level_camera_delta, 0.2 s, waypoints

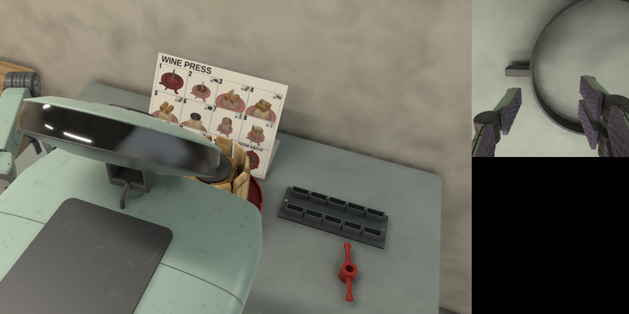R -499 975 927, 0 100 -1, 89 0 -46, 58. Base. Camera 1068, 4 72 69, 100 -6 0

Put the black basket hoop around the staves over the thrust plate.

R500500500500500500500 B510519499
